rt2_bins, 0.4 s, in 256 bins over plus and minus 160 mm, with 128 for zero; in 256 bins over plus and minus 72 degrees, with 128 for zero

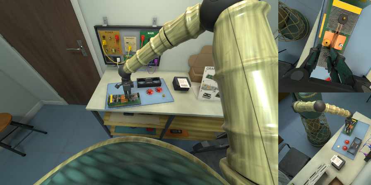R 581 244 104, -1 0 -100, 92 40 -1, 28. Camera 126 22 680, 65 18 -74, 27 -96 0

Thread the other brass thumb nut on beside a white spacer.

0 147 93 132 128 128 188 175
